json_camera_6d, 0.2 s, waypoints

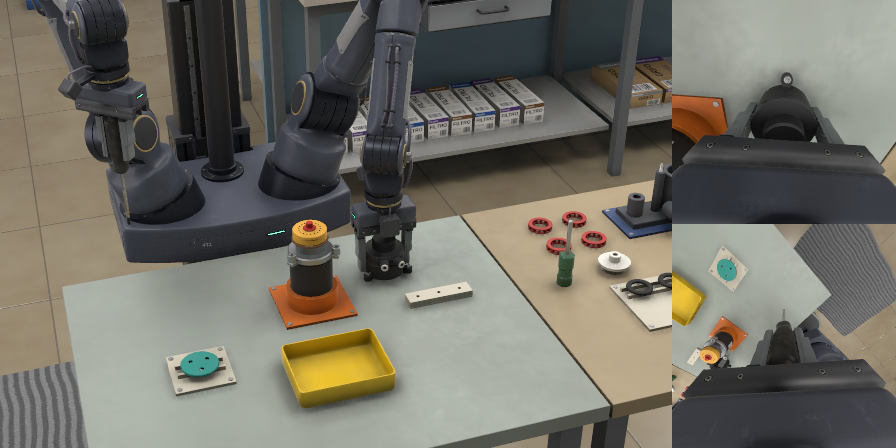R -356 -121 1790, 2 86 52, -91 -20 37, 29. L 89 67 2045, 2 85 52, 96 -17 23, 75. Base. Camera 1146, -2 -85 -52
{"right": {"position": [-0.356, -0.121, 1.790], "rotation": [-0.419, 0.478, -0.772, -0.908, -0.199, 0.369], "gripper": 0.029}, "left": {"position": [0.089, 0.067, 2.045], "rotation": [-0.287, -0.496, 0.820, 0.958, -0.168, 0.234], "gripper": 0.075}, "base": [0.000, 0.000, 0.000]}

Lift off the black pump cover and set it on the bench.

{"right": {"position": [-0.356, -0.121, 1.790], "rotation": [-0.419, 0.478, -0.772, -0.908, -0.199, 0.369], "gripper": 0.019}, "left": {"position": [0.089, 0.069, 2.047], "rotation": [-0.287, -0.495, 0.820, 0.958, -0.168, 0.233], "gripper": 0.065}, "base": [0.000, 0.000, 0.000]}
